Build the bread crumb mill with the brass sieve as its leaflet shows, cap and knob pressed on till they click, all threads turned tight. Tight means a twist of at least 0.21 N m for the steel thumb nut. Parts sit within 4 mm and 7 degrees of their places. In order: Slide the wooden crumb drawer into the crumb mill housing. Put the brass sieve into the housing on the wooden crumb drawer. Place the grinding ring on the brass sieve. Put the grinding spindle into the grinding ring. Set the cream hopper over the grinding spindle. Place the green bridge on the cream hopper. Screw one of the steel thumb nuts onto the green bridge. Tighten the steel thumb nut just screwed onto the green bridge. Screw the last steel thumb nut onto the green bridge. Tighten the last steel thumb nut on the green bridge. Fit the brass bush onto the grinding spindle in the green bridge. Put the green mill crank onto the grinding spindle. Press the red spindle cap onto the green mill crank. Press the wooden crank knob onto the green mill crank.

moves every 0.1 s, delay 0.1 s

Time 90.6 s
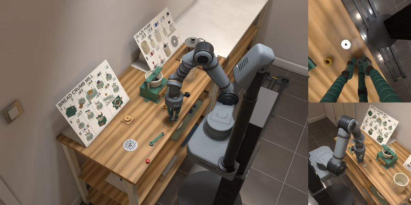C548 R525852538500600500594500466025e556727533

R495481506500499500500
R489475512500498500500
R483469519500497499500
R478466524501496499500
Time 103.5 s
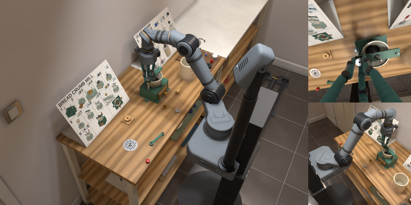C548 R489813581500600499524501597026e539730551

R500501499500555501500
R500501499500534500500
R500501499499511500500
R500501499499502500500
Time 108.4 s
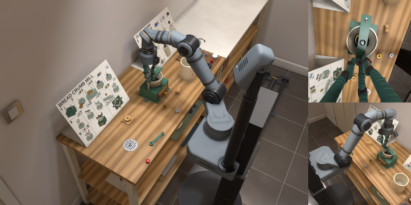C548 R489813581500600499596500527026e540732551

R500500499500557500500
R500500499500559500500
R500500499500559500500
R500500499500559500500
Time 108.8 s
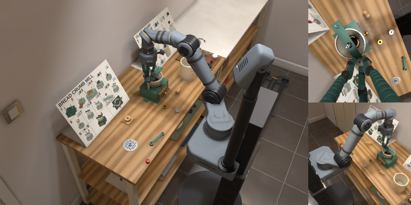C548 R489813581500600499584500445026e540731551

R500500499500558500500e501502501
R500500499500558500500
R500500499500558500500
R500500499500559500500
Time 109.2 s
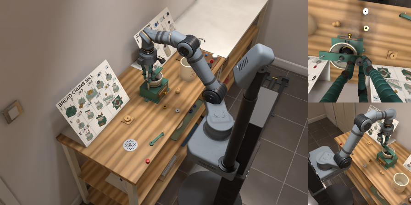C548 R489813581500600499509499400026e540731551

R500500499500559501500
R500500499500558501500
R500500499500558500500
R500500499499559500500e501502502
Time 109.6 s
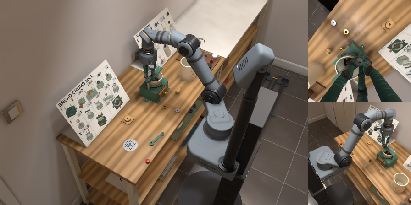C548 R489813581500600500428500431026e539730551

R500500499500558501500
R500500499500558501500
R500500499499559500500
R500500499499559500500
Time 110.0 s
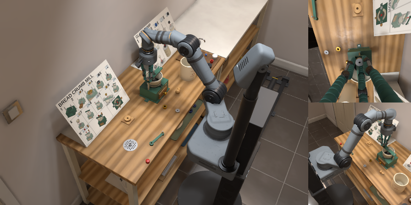C548 R489813581500600500401500513026e539731551

R500501499500558500500
R500501499500558500500e501503501
R500501499500559500500
R500501499500559500500
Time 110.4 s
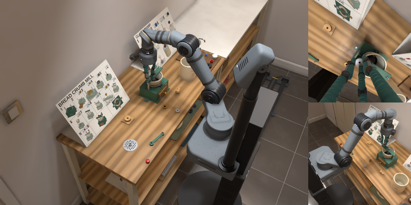C548 R489813581500600499448501585026e539731551

R500501499500558500500
R500501499500558500500
R500501499500558500500
R500501499500554500500
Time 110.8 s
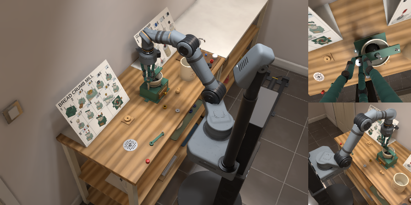C548 R489813581500600499534501594026e539730551

R500501499500534500500
R500501499500512500500
hold
hold
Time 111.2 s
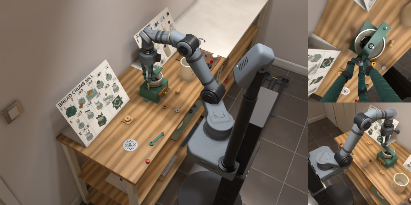C548 R489813581500600499569501572026e539730551

R500501499500500500510
hold
hold
R500499501
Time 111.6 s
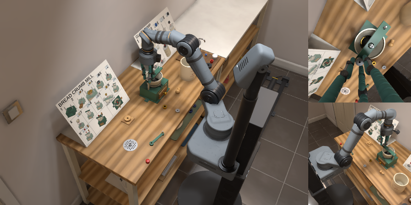C548 R489813581500600499569500572036e539730551

R500499501500495500500
R500500501500475500500
R500500500500453500500
R500500500500443500500
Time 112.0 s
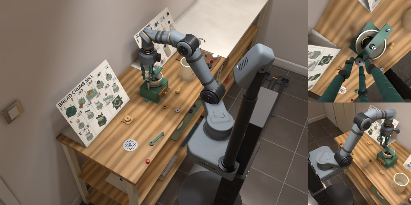C548 R489813581500600499548501588036e539730551

R500500500500442500500e502503501
R500500500500442500500
R500500500500442500500
R499500500500442500500
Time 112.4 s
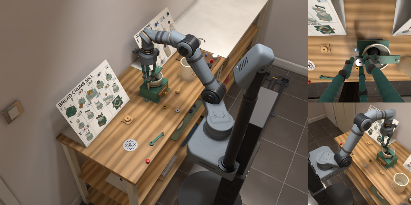C548 R489813581500600499462501592036e539731551

R500500500500441500500
R500500500500441500500
R500500500500442500500
R500500500500442500500
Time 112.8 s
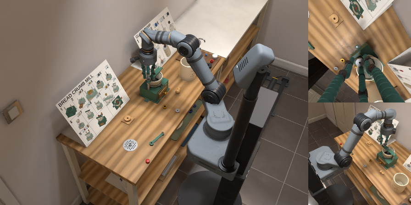C548 R489813581500600500401500517036e539730551

R500500500500442500500
R500500500500442500500e501504503
R500500500500442500500
R501500501500442500500
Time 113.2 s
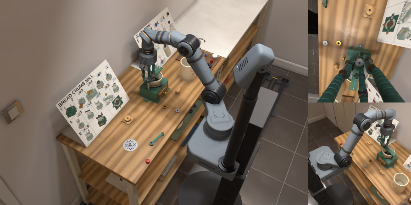C548 R489813581500600500418499443036e540731551

R500500500500442499500
R500501500500441499500
R500500500500441500500
R500500500500442500500
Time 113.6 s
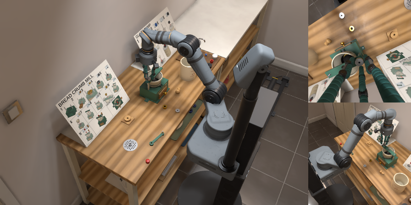C548 R489813581500600499494499400036e540731551

R500500500500442500500
R500500500500442499500
R500500500500442499500
R500500500500442500500e501503501
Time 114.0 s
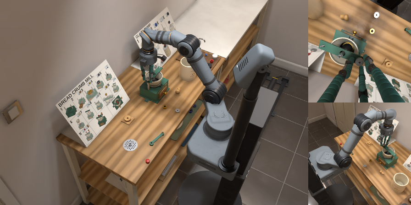C548 R489813581500600499574499433036e539731551

R500500500500442500500
R500500500500442500500
R499500500500445500500
R500500500500466500500
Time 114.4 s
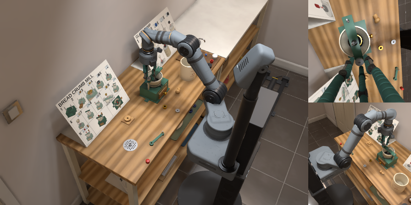C548 R489813581500600499599500515036e540731551

R500500500501489500480
hold
R500500500500500500500
hold
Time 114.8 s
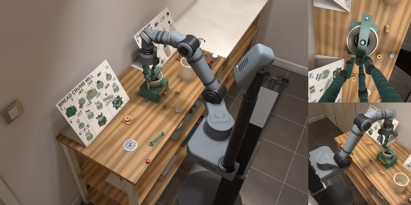C548 R489813581500600500594500534027e540731551

hold
hold
hold
hold
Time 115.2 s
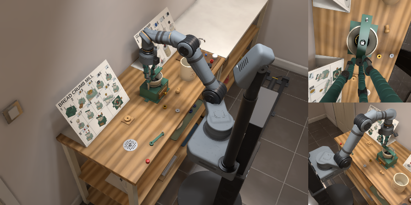C548 R489813581500600499594500534026e540731551

R500500499500504500500
R500500499500525500500
R500500499500547500500
R500500499500557500500e501502501
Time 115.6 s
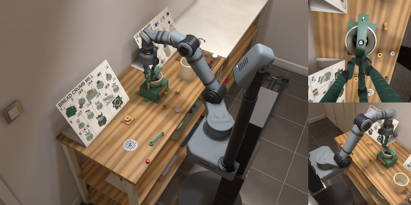C548 R489813581500600499600500508026e540731551

R500500499500559500500
R500500499500558500500
R500500499500558500500
R500500499500559501500
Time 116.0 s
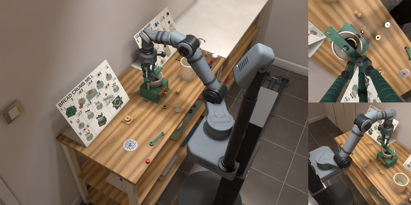C548 R489813581500600499569499428026e540731551

R500500499500559501500
R500500499500558500500
R500500499500558500500e501503501
R500500499500558500500
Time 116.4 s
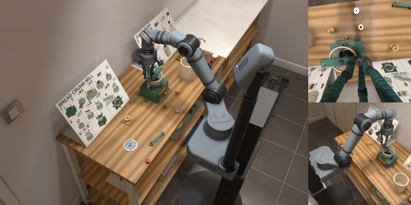C548 R489813581500600500487500401026e540731551

R500500499500559501500
R500500499500559501500
R500500499500558501500
R500500499500558501500
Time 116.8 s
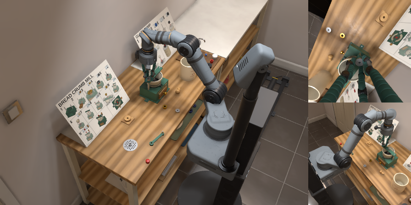C548 R489813581500600499414500449026e540731551

R500500499500558501500
R500500499500559501500
R500500499500559500500
R500500499500558500500e501503501
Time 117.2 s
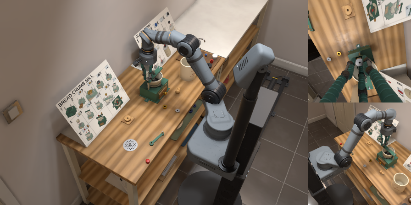C548 R489813581500600499406500535026e539730551

R500500499500558501500
R500500499500558501500
R500500499500559500500
R500500499500559500500
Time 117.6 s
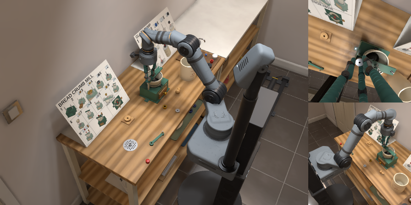C548 R489813581500600499479501598026e540731551

R500500499500559500500
R500500499500558500500
R500500499500554500500
R500500499500534500500
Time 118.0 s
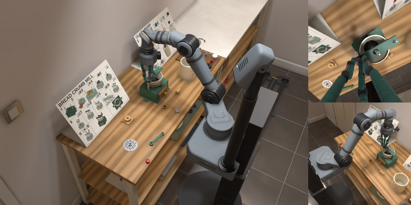C548 R489814581500600499553500585026e539730551

hold
hold
hold
R500500499500500500510
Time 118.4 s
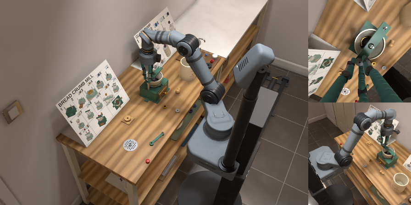C548 R489814581500600499569500572026e539730551

hold
hold
hold
R500500501500487500500
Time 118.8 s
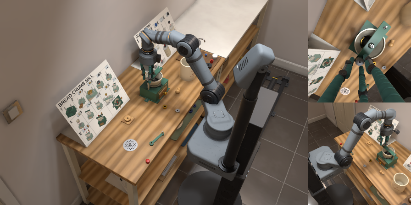C548 R489814581500600499569500572036e539730550

R500500501500463500500
R500500500500447500500e502503502
R500500500500443500500
R500500501500442500500
